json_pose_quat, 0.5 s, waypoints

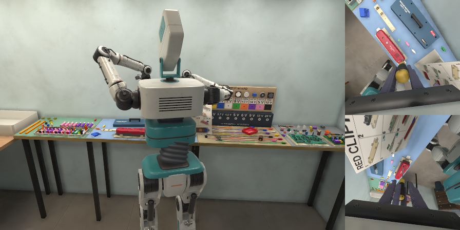R 389 -18 254, 0 68 -73, -100 0 0, 44. L 385 89 223, 0 0 -100, 71 -70 0, 35. Base. Camera -1049 264 712, 91 -23 -35, -24 -97 2
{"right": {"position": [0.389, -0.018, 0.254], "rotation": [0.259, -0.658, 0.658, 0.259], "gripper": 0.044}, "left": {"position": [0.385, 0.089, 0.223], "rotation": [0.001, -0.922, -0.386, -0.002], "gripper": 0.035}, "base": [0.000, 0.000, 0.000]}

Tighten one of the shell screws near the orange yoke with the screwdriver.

{"right": {"position": [0.390, -0.018, 0.254], "rotation": [0.259, -0.657, 0.659, 0.259]}, "left": {"position": [0.384, 0.093, 0.218], "rotation": [0.002, -1.000, 0.002, -0.002], "gripper": 0.001}}
